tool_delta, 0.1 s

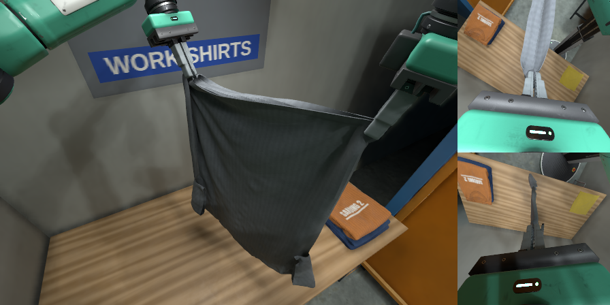R 214 161 244, -12 99 11, -63 1 -77, 3. L -95 165 495, 37 88 -32, -64 -1 -77, 4. Base. Head 3 40. Camera 1743, 0 65 76, 100 0 0

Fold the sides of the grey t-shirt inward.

R492516501500501501503 L493515496500497501496 B500500500
